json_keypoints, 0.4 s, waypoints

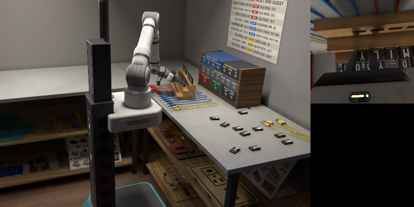R 513 351 95, 85 -26 -46, 29 96 0, 35. Base. Camera -491 -1542 796, 36 85 -38, 92 -38 3
{"arm": {"points": [411.0, 382.0, 150.7, 504.9, 324.9, 95.3, 520.8, 377.2, 95.2]}, "base": [0.0, 0.0, 0.000]}

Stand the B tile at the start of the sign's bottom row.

{"arm": {"points": [395.1, 381.7, 180.9, 489.7, 326.1, 125.2, 504.6, 378.7, 124.8]}, "base": [0.1, 0.0, 0.000]}
